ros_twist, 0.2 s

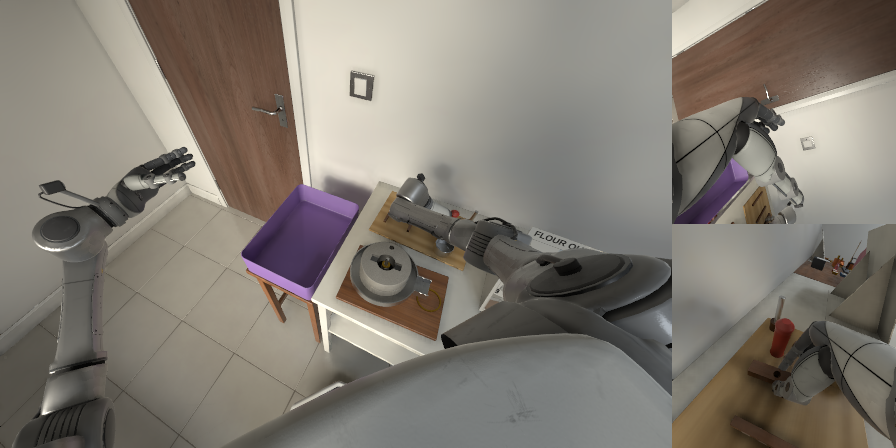R 538 -633 28, 22 -26 -94, -77 -63 0, 8, tips 16 32 134, 17 65 135, 7 47 78, -11 43 69. L 676 95 445, 0 -99 17, -96 5 29, 104, tips 9 10 133, 25 -112 135, 7 -113 135, -11 -113 131. Camera 125 -32 815, 56 -25 -79, -41 -91 0

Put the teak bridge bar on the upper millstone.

right_twist: {linear: {x: 0.003, y: 0.002, z: 0.039}, angular: {x: 0.00, y: 0.00, z: 0.00}}
right_gripper: {position: 0.000}
right_thumb: {thumb_x: 0.000, thumb_y: 0.008, thumb_z: -0.002}
right_index: {index_x: 0.000, index_y: -0.008, index_z: -0.002}
right_middle: {middle_x: 0.000, middle_y: 0.001, middle_z: -0.008}
right_ring: {ring_x: 0.000, ring_y: 0.000, ring_z: -0.014}
left_twist: {linear: {x: 0.000, y: 0.000, z: 0.000}, angular: {x: 0.00, y: 0.00, z: 0.00}}
left_gripper: {position: 0.104}
left_thumb: {thumb_x: 0.000, thumb_y: 0.000, thumb_z: 0.000}
left_index: {index_x: 0.000, index_y: 0.000, index_z: 0.000}
left_middle: {middle_x: 0.000, middle_y: 0.000, middle_z: 0.000}
left_ring: {ring_x: 0.000, ring_y: 0.000, ring_z: 0.000}
